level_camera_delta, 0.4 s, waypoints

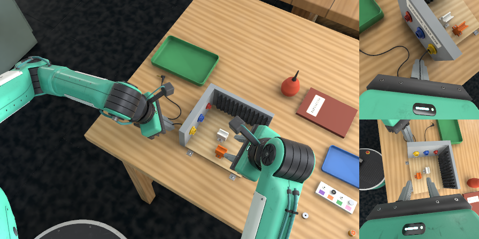R 113 742 302, -31 83 45, 52 -25 82, 40. L -50 851 416, 47 88 11, 22 1 -98, 1. Camera 883, -2 89 46, 100 2 0

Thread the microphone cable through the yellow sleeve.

R500500500 L502497500500506501499
